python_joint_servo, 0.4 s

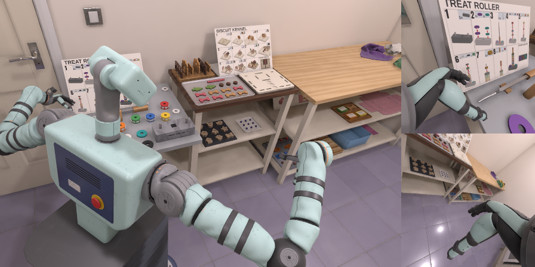R joints -9 84 41 108 110 -89 39, 430 -498 268, 0 0 -100, 100 0 0, 81, tips 13 -10 103, 18 89 104, 3 90 105. L joints -20 51 46 92 103 -69 51, 345 623 106, 44 -55 -71, -64 -75 18, 73, tips 13 4 104, 20 -82 106, 5 -82 106. Torso joints 188. Base. Camera -288 -478 942, 67 35 -65, 52 -85 8
right.servo_j([-0.165, 1.460, 0.714, 1.893, 1.918, -1.561, 0.679])
right.gripper.move(0.081)
right.move_thumb(0.013, -0.010, 0.103)
right.move_index(0.018, 0.089, 0.104)
right.move_middle(0.003, 0.090, 0.105)
left.servo_j([-0.358, 0.886, 0.807, 1.607, 1.806, -1.200, 0.884])
left.gripper.move(0.073)
left.move_thumb(0.013, 0.004, 0.104)
left.move_index(0.020, -0.082, 0.106)
left.move_middle(0.005, -0.082, 0.106)
torso.move(0.188)
base.move(0.000, 0.000, 0.000)

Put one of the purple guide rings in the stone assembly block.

left.servo_j([-0.414, 0.927, 0.700, 1.869, 1.515, -1.187, 1.026])
left.move_thumb(0.013, 0.004, 0.105)
